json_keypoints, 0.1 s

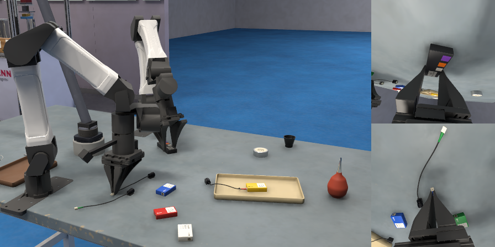R 244 -232 12, 0 -5 -100, -100 4 0, 3. L 235 109 14, 36 -29 -88, 64 77 1, 33. Camera 794 -1046 479, -38 88 -29, 92 40 0
{"right": {"points": [244.5, -225.9, 132.1, 255.8, -232.8, 12.3, 233.2, -231.9, 12.2]}, "left": {"points": [190.7, 144.0, 120.0, 251.5, 129.4, 14.1, 217.6, 88.3, 13.8]}}

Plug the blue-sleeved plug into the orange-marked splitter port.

{"right": {"points": [244.5, -225.9, 132.1, 254.4, -232.7, 12.3, 234.5, -232.0, 12.3]}, "left": {"points": [190.2, 144.6, 121.4, 247.5, 126.5, 15.2, 220.0, 93.1, 14.9]}}
